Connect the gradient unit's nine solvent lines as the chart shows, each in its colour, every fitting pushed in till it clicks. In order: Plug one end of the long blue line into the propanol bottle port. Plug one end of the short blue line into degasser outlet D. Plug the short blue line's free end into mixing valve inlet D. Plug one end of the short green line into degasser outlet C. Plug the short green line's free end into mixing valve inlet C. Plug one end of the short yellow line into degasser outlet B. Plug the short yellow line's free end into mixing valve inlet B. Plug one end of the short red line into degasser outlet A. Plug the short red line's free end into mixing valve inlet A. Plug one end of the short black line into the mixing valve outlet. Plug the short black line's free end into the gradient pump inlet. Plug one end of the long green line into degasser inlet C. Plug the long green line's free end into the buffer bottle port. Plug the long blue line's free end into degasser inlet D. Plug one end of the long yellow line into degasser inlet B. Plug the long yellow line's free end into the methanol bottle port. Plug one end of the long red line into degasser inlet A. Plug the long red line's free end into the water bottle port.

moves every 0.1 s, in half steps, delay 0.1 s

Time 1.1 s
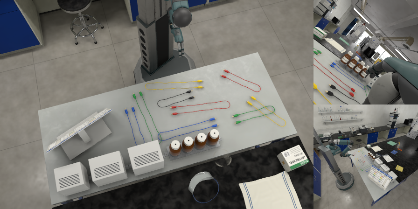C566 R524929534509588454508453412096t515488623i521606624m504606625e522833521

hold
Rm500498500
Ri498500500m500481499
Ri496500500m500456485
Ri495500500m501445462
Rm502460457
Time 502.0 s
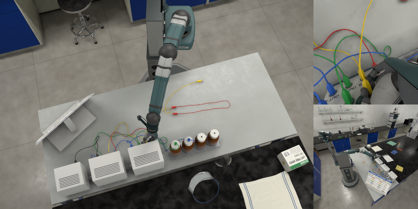C566 R468960392446557438556579524000t519537605i520559606m507545563e504872493

R498500501
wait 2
Rt502515492i502487493
Rt500505498i500495498
Rt500499500i501501500
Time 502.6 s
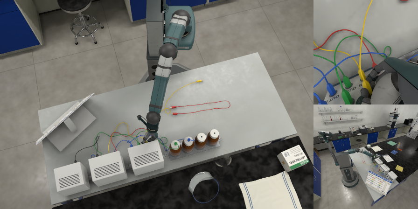C566 R468960392446556437556580523000t519536605i519559606m507545563e504871493

Rt500497501i500503500
Rt500496501i500504500
hold
Rt500498500
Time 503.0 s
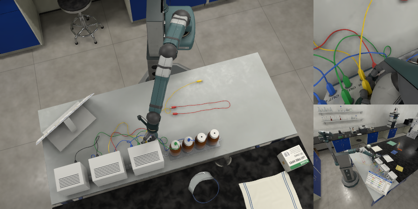C566 R469960392446556437556580524007t519532606i519562607m507545563e504871493

Rt499498499i500501500m500499505
Rt499498500i499501501m500499506
Ri499501501m500500506
Ri499501501m500500506
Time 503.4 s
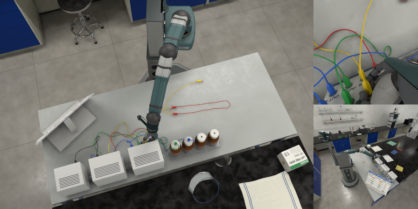C566 R468960392446556438556580524009t518530606i518564607m507544568e504871493

Rm500500505
Rm500500504
R504496503t500498500i500502500
R514484515
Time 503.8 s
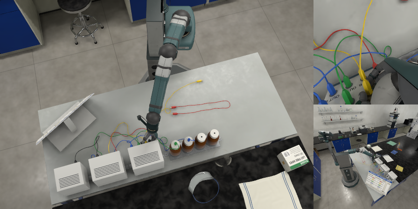C566 R468960392446556438556580524010t518529606i518565608m507544573e504871493

R530472530i500502500
R554468542496514493500
R576472550491528487500
R594484550489536481500
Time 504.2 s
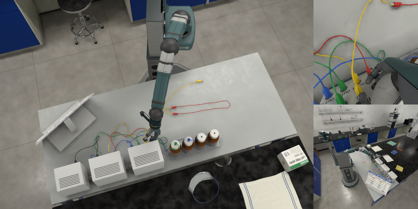C566 R476955399444557440560578518013t518527606i517567608m507544574e509857499

R601494546489538477500
R603504543489538477500
R607508541489538474500
R608512538489536474500
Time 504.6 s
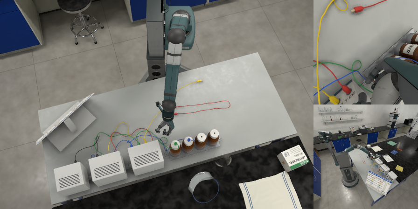C566 R494954408439560449572570496013t518527606i517567608m507544574e516849503

R608514538491536473500
R607516537490534471500
R607516537492534470500
R607518537494532470500
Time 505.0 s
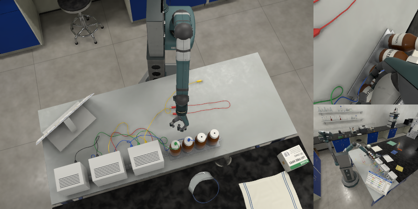C566 R518958417440570461580551469013t518527606i517567608m507544574e527843507

R609520536494532470500
R608520534495532467500
R605520533497532466500
R601522533497530466500
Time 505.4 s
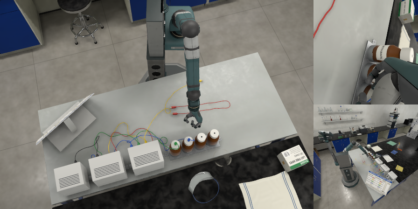C566 R537962424448580470580534451013t518527606i517567608m507544574e533842508

R590522529498526470500
R560512517499516480500
R526504507
hold
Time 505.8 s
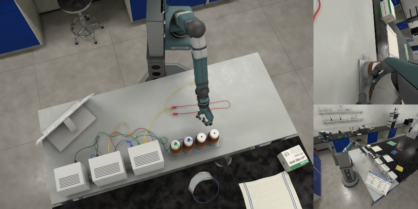C566 R554966430460589477575517436013t518527606i517567608m507544574e540842509

hold
hold
hold
B497500502
